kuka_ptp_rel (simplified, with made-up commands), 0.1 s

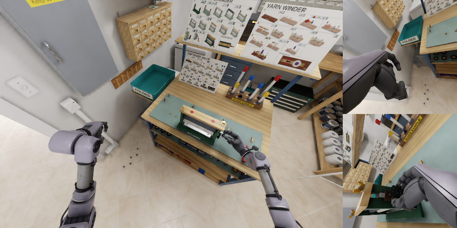R joints 3 33 78 107 -30 30, 566 -366 134, 53 85 0, 77 -49 -40, 35, tips 15 19 124, 22 69 125, 5 69 125, -12 43 56, -28 41 50. L joints 13 21 126 13 -99 17, 487 357 290, 4 3 -100, -99 -14 -4, 17, tips 16 -24 108, 23 -69 110, 5 -44 74, -11 -40 66, -27 -38 60. Torso joints 649. Base. Head 0 55. Camera 232 0 852, 57 0 -82, 0 -100 0

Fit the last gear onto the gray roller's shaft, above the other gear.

R: PTP_REL {A1 0.16, A2 -0.68, A3 0.36, A4 -1.45, A5 0.19, A6 0.91}
R: GRIP(19.5)
L: PTP_REL {A1 0.02, A2 0.08, A3 -0.01, A4 0.06, A5 0.01, A6 0.03}
L: GRIP(17.6)
